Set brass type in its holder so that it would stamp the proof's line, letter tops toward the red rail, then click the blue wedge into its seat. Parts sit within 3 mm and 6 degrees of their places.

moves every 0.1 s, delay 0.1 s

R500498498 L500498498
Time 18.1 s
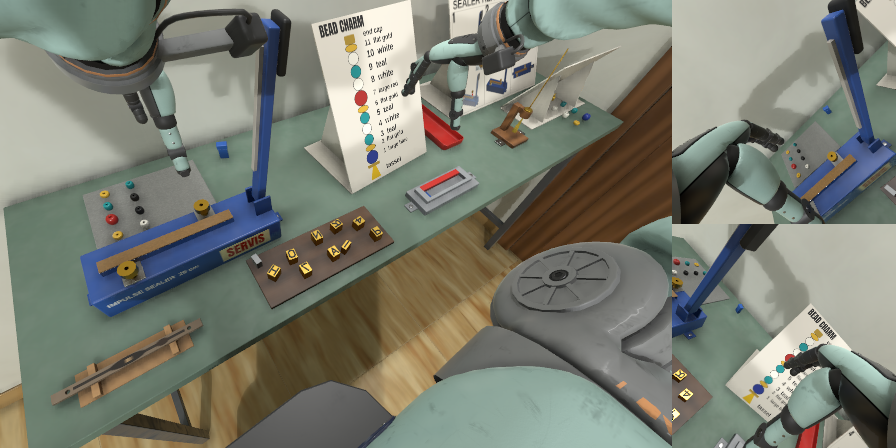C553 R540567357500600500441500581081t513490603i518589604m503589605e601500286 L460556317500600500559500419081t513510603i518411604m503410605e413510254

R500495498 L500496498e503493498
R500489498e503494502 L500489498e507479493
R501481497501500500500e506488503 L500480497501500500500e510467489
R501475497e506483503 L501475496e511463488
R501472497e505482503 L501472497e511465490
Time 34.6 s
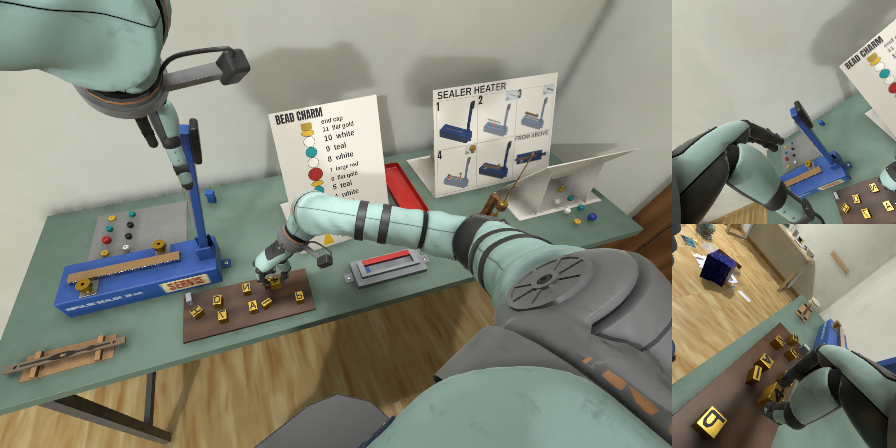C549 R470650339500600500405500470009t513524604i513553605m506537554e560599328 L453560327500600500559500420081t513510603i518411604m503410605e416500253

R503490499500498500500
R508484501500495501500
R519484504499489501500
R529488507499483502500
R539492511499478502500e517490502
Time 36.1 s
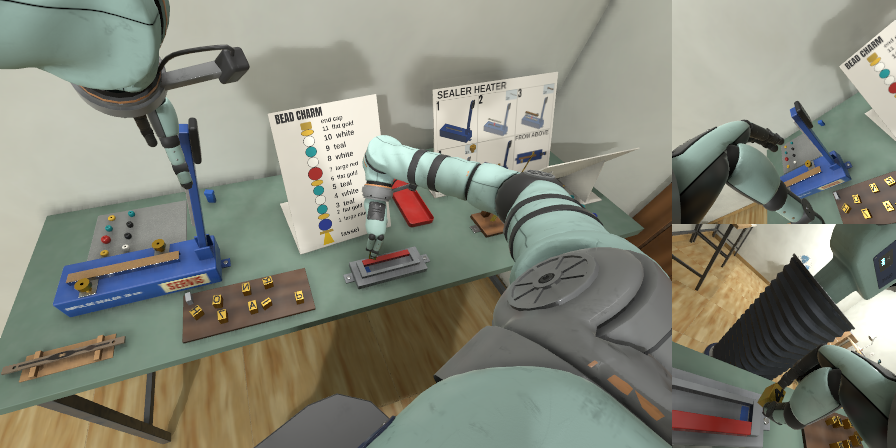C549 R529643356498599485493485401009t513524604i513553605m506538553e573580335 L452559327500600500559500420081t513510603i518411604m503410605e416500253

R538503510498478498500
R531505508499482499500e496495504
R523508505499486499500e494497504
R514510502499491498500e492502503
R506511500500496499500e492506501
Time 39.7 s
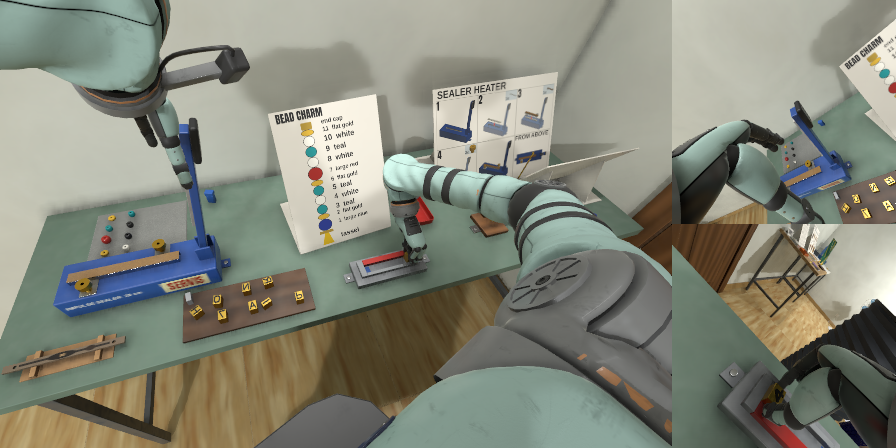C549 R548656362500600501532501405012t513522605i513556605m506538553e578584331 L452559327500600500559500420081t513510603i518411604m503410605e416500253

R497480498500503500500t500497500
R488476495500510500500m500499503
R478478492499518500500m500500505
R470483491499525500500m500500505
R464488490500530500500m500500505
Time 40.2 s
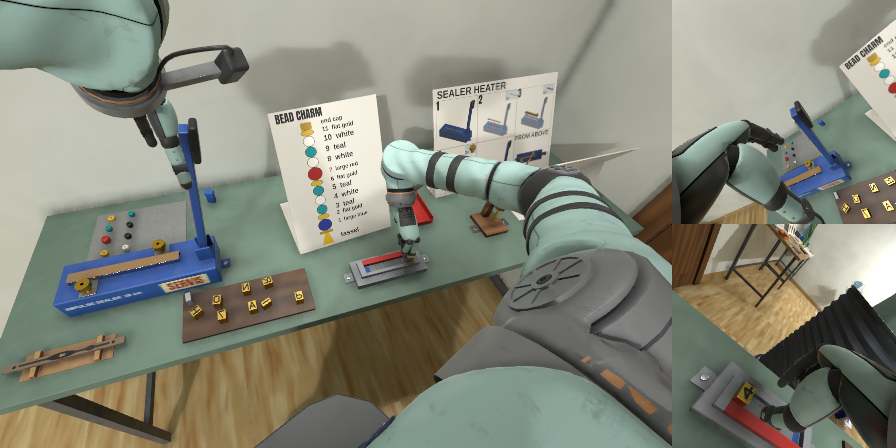C549 R539646359501600501506501400017t513519605i513559605m506538557e580578332 L452559327500600500559500420081t513510603i518411604m503410605e416500253

R462491489500532501500m500499504
R463493489499532501500m500499504
R463495489499533501500
R462496488500533501500
R461496488500532501500
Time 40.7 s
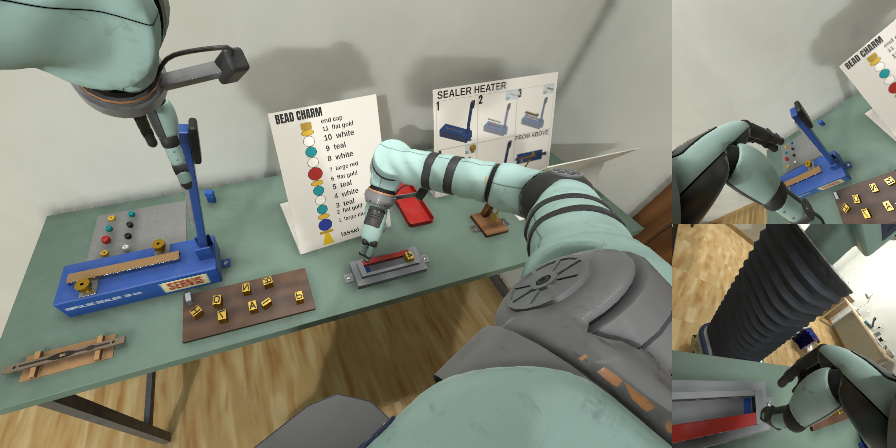C549 R518644353501600501447501415017t513519605i513559605m506536562e581579331 L452559327500600500559500420081t513510603i518411604m503410605e416500253

R461497489500532501500
R462497489500532501500
R462497489500532501500
R462498489501532501500
R462499488501533501500
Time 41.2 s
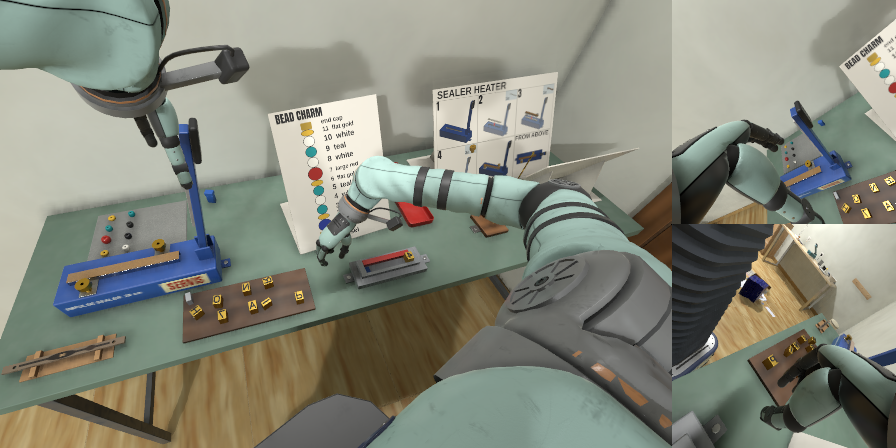C549 R497643348502600500408502460017t513519605i513559605m506536562e581583329 L452559327500600500559500420081t513510603i518411604m503410605e416500253

R462499488501533501500e490514498
R461498488501532501500e485520497
R461498488500532501500e479525496
R461499488501532501500e473530493
R461499488501532501500e466534489
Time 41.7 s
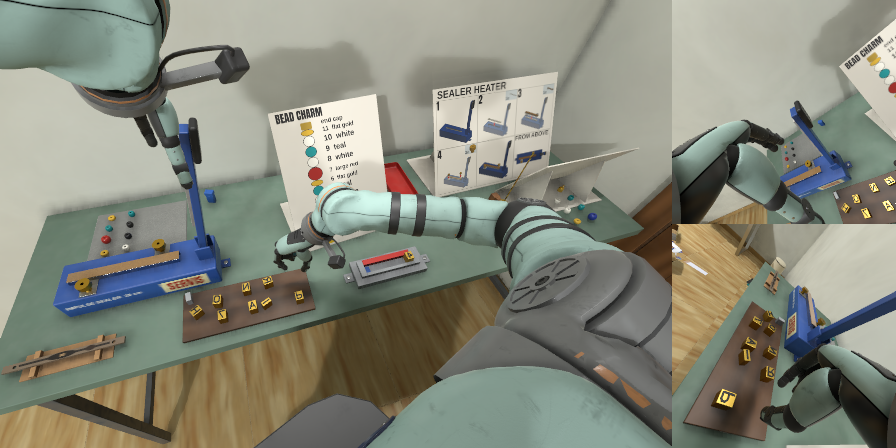C549 R476643342502600499402502521017t513519605i513559605m506536562e571594328 L452559327500600500559500420081t513510603i518411604m503410605e416500253

R461499489501532501500e460536485
R461499489502533501500
R462499489502533500500
R462500488501532500500
R462502488501532500500
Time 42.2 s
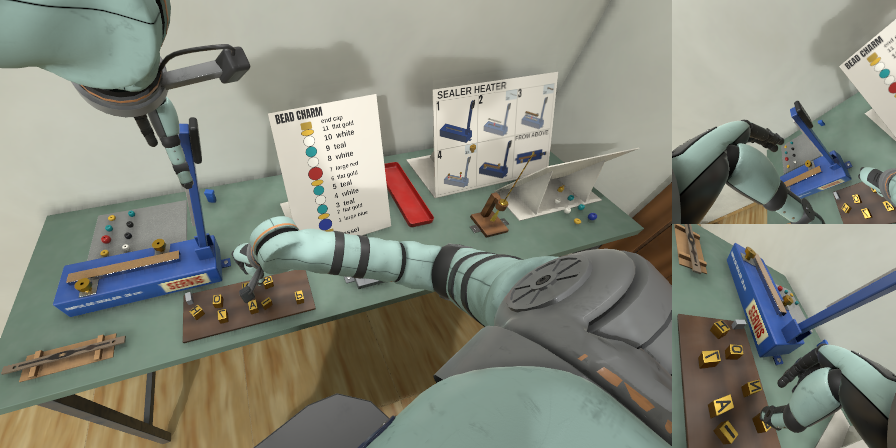C549 R456644337500600499432501574017t513519605i513559605m506536562e545612317 L453559327500600500559500420081t513510603i518411604m503410605e416500253

R464503489502530500500
R467504489502528500500e447504475
R472507490501523500500e457496486
R479509493501518500500e467495490
R488511496501511500500
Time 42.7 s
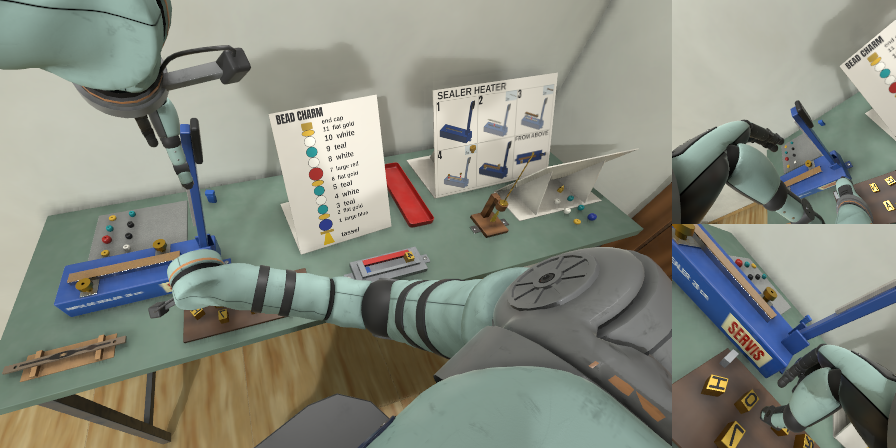C549 R440648332500600500474500597017t513519605i513559605m506536562e520614306 L453559327500600500559500420081t513510603i518411604m503410605e417500254

R495510497501504500500
R500506498
R501501499
R501499499500500500500
hold
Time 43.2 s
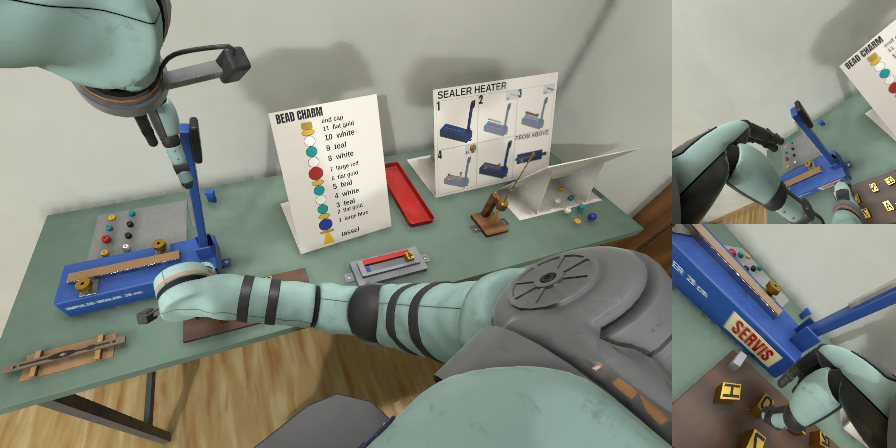C549 R438651332500600500478500597017t513519605i513559605m506536562e518614304 L453559327500600500559500420081t513510603i518411604m503410605e417500254

R500500499500501500500
R501505500500504500500
R501510500500506500500
R501511499500504500500
R501509499
R501506499
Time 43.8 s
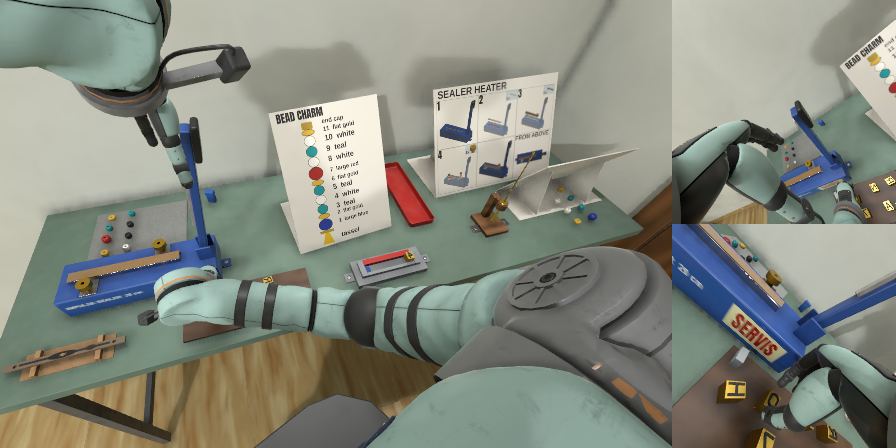C549 R438656332500600500484500599017t513519605i513559605m506536562e517614303 L453559327500600500559500420081t513510603i518411604m503410605e417500254

R501503499
R501501499
hold
R500499500
hold
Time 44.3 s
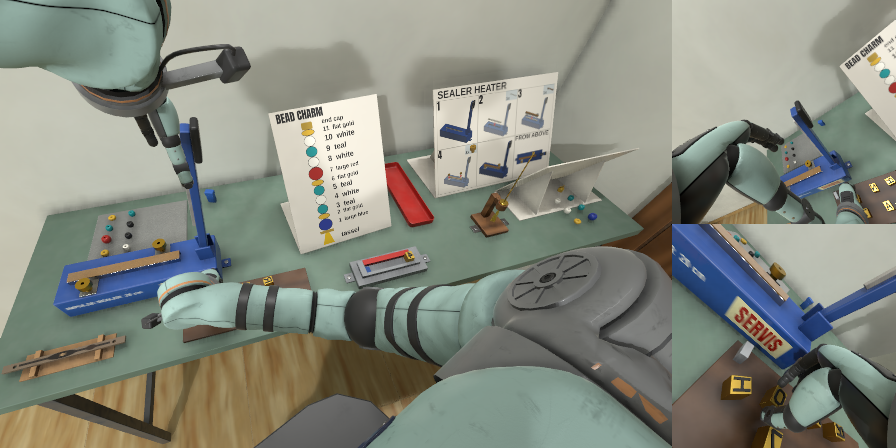C549 R439658332500600500484500599017t513519605i513559605m506536562e517614303 L453559327500600500559500420081t513510603i518411604m503410605e417500254

Rt500504500i500499501
Rt500506500i500496501
R501499499t500506500i500495500
Rt500505500i500493500
R500499499t500505500i500493500
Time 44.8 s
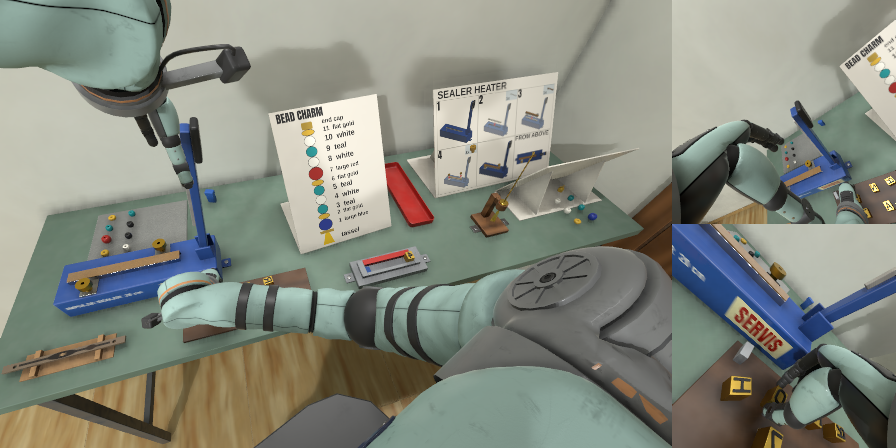C549 R439658332500600500484500599010t513524605i513556606m506536562e517614303 L453559327500600500559500420081t513510603i518411604m503410605e417500254

R500499499t500503499i500496499
Rt500507497i501493497m500500498
Rt501509497i502491497m500500497
Rt501510497i502490497
Rm500500497
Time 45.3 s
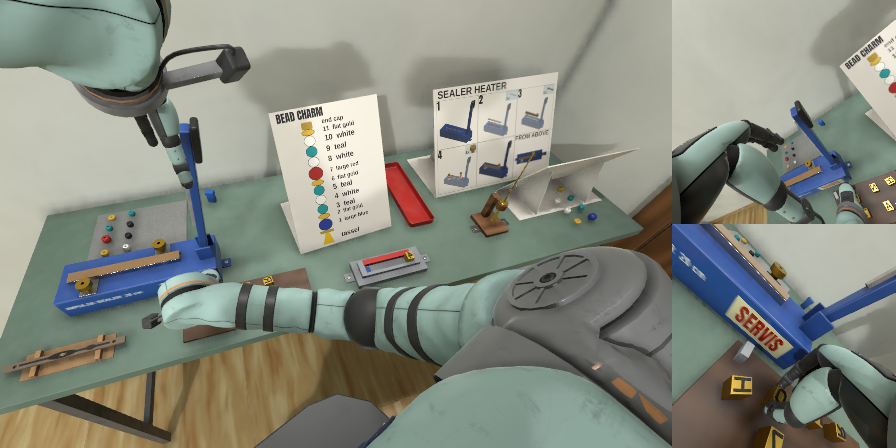C549 R438658332500600500484500599008t513525604i513554605m506537560e517614303 L453559327500600500559500420081t513510603i518411604m503410605e417500254

hold
R500495499m500500497
R500492499
R501488499
R501484499t501509498m500500498
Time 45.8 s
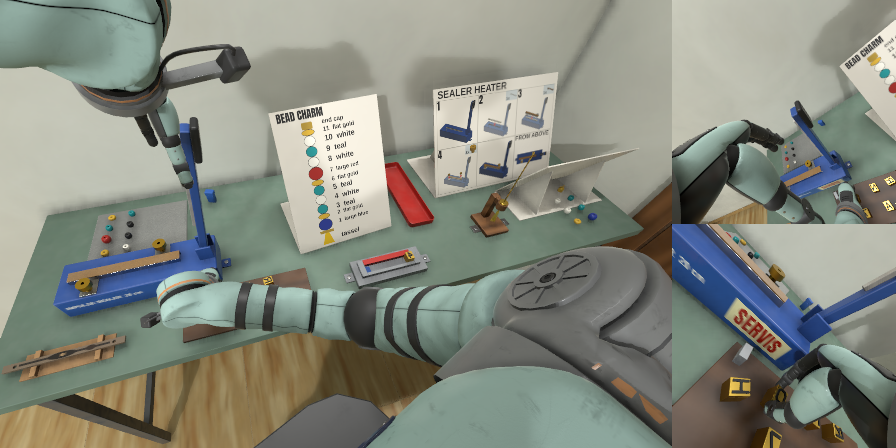C549 R439656332500600500484500599008t513525604i513554605m506537556e517615302 L453559327500600500559500420081t513510603i518411604m503410605e417500254

R500482499e498498502
R500483499e497497502
R500489499m500501498
hold
hold
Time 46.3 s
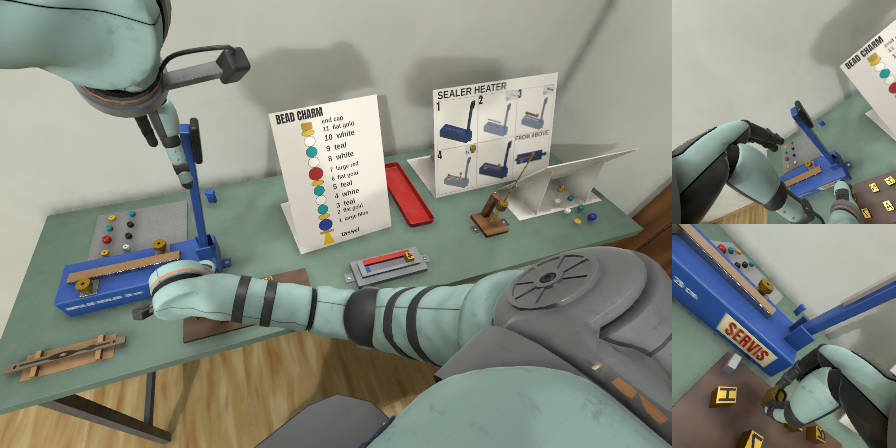C549 R438650332500600500484500599008t513525604i513554605m506537554e517614302 L453559327500600500559500420081t513510603i518411604m503410605e417500254

hold
R505490500
R511483502
R523485505501499501500
R535489508502499500500e531509505
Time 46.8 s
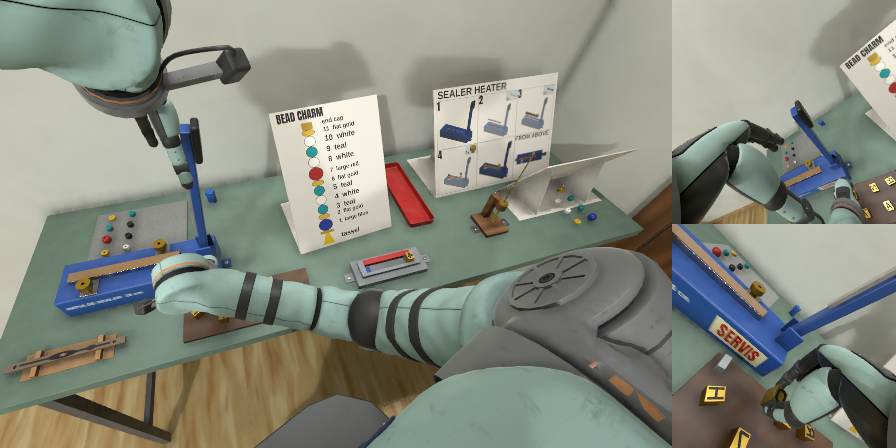C549 R444645333500600501483499599008t513525604i513554605m506538553e522616302 L453559327500600500559500420081t513510603i518411604m503410605e417500254

R543492510503499500500e539508507
R548495512503498500500e546507506
R550496512502498500500e549504506
R550497512502498500500e550500506
R550498512503498500500e552495506
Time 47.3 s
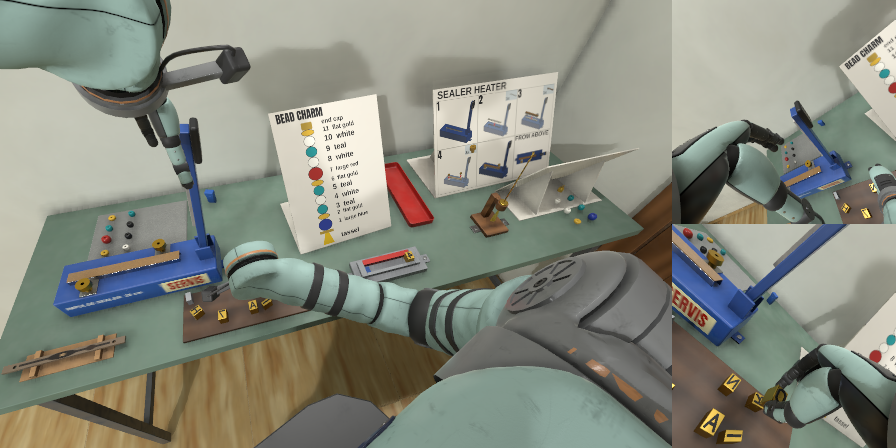C549 R469642340498600505480494598008t513525604i513554605m506538553e547619305 L453559327500600500559500420081t513510603i518411604m503410605e416500253

R550498511503498500500e553490506
R550499511503498500500e554485505
R549499512503498500500e553481503
R549498512502498500500e552476502
R549499512502499500500e552471500
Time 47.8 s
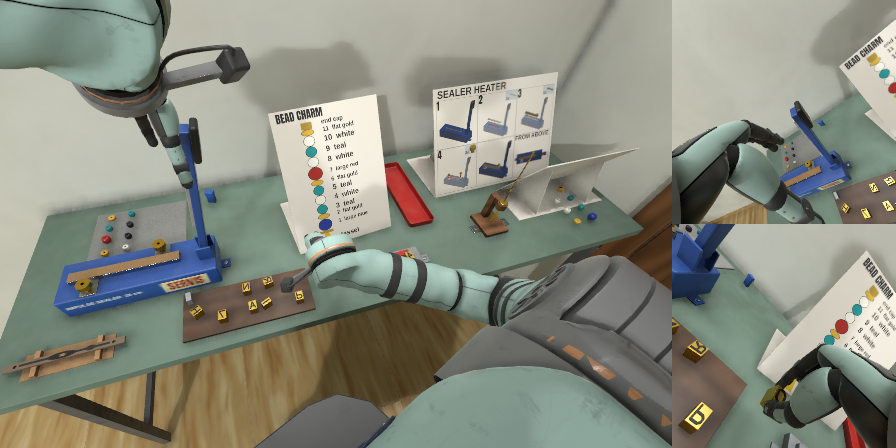C549 R497642348497599511476489596008t513525604i513554605m506538553e577610308 L453559327500600500559500420081t513510603i518411604m503410605e416500254

R549500511503499500500e550466498
R549499511503498500500
R549500512502498500500
R549501512502498500500
R547501511503498501500
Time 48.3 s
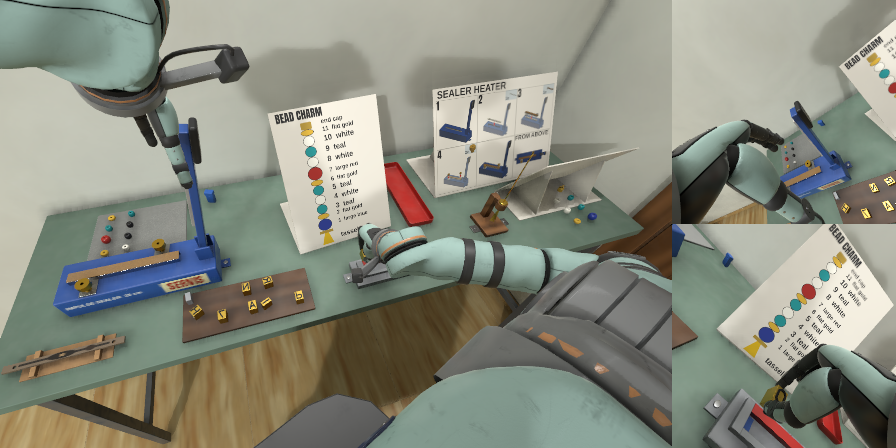C549 R524643355496599515472485595008t513525604i513554605m506538553e603588304 L452559327500600500559500420081t513510603i518411604m503410605e416500253

R542502509503499501500e525464490
R535505508502499500500
R527508506502499500500
R516510503
R507510501
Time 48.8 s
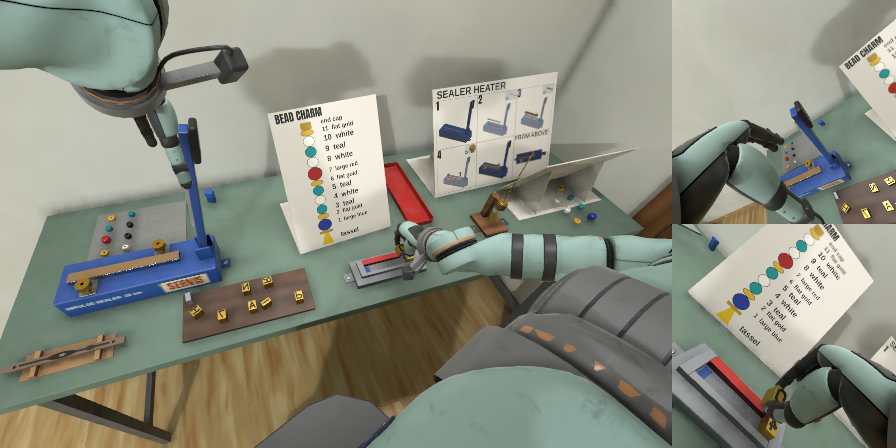C549 R541648360494598518470481594008t513525604i513554605m506538553e611577300 L452559327500600500559500420081t513510603i518411604m503410605e415500253

R502505499
R500500498
hold
hold
R499503499501498496500
R498507498502497493500
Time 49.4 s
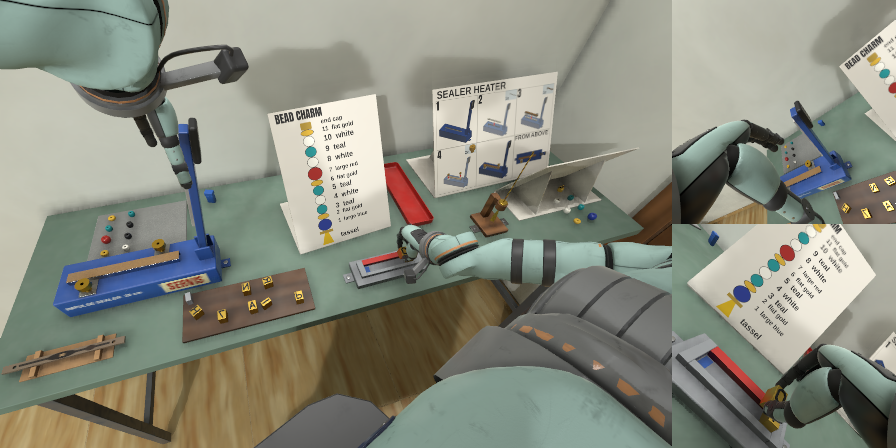C549 R542650360495598519470481593008t513525604i513554605m506538553e611579299 L452559327500600500559500420081t513510603i518411604m503410605e416500254

R498507498
R499506498
R500503498
R500501498
R501500497500500499500
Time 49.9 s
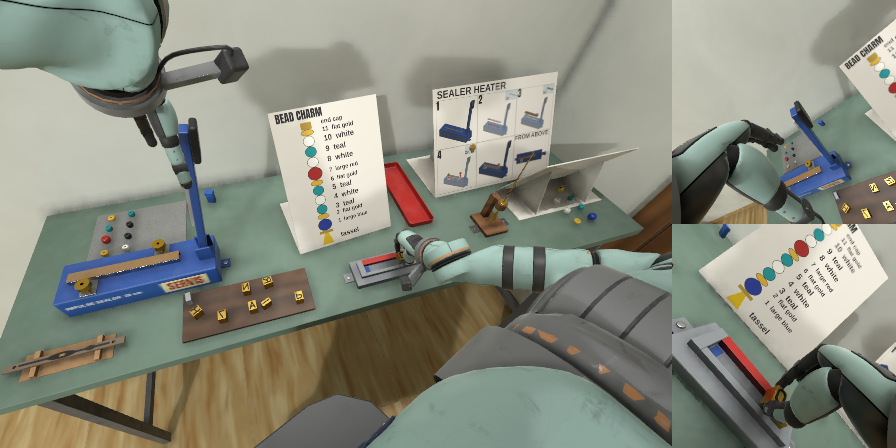C549 R542654359500598520467481592008t513525604i513554605m506538553e609582299 L452559327500600500559500420081t513510603i518411604m503410605e416500253

R501500497499500499500
R500500499495500498500
R499501501491500497500
R498502502489500497500
R499502503489500497500
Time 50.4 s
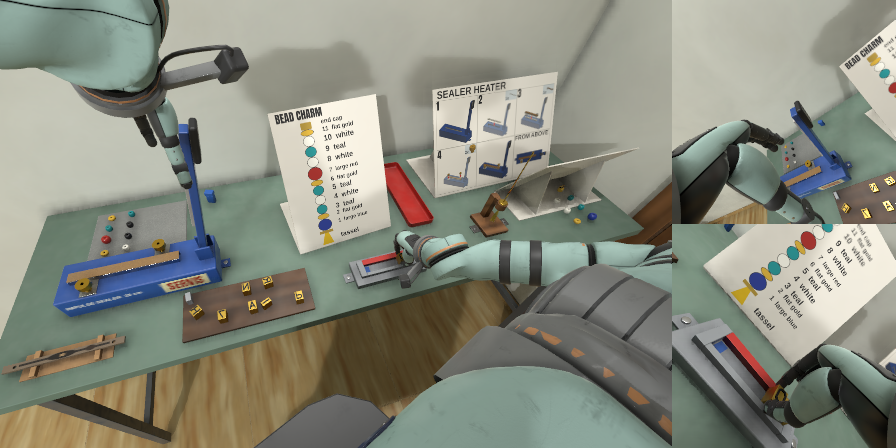C549 R542655359503599511466491594008t513525604i513554606m506538553e607579305 L452559327500600500559500420081t513510603i518411604m503410605e416500253

R501500502493500498500
R501499500
R502499500
hold
hold
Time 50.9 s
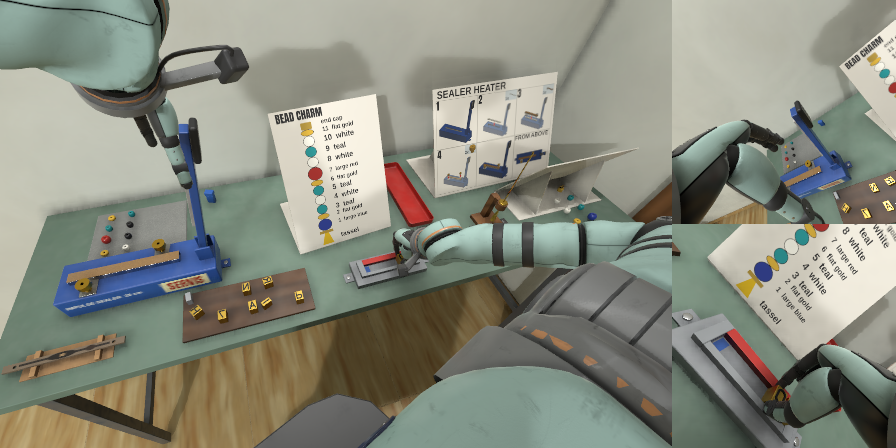C549 R543656361506600502466500594008t513525605i513554605m506538553e607577308 L452559327500600500559500420081t513510603i518411604m503410605e416500254

hold
Rt501505499i500495499
Rt500501500i500501500
R500498499t500499500
Rt500498500i500502500
Rt500498500i500502500
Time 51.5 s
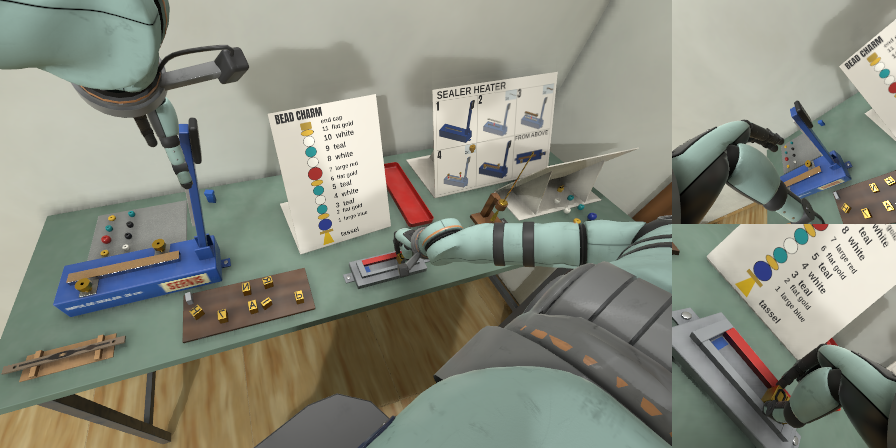C549 R543656360506600502466500594010t513524605i513555606m506538553e607577308 L452559327500600500559500420081t513510603i518411604m503410605e416500254

R500497499t500497500i500503500
R499488498t500497500i500504500
R495479495m500499503e502484506
R483475489i500501500m500500505
R470477482501499500500
